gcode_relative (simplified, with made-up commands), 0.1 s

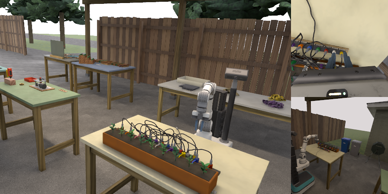R 573 166 196, 16 6 -99, -35 94 0, 25. Base. Camera 1868 740 816, -74 -61 -29, -65 76 6

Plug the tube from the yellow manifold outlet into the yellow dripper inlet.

G91 G1 X-14.8 Y-17.4 Z-3.0 A-1.8 B2.9 C1.7 S24.6
